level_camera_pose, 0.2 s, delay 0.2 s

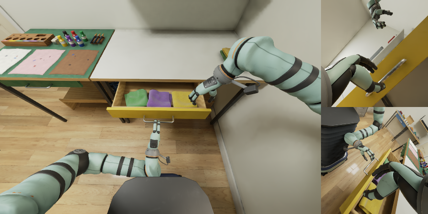R 167 352 250, 20 98 1, -98 20 0, 44, tips 13 11 104, 18 68 105, 3 68 105. L -15 517 215, 7 36 93, -3 93 -36, 40, tips 13 -13 104, 18 -65 105, 3 -65 105. Base. Head 0 41. Camera 1224, 0 84 54, 100 0 0
R542588313520598501402520500044t500500500i500500500m500500500 L496629304507536593497593464040t500500500i500500500m500500500 B500500500 E500500

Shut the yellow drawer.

R542588312520598501402520500045 L496631308507536593497593464040i500500501
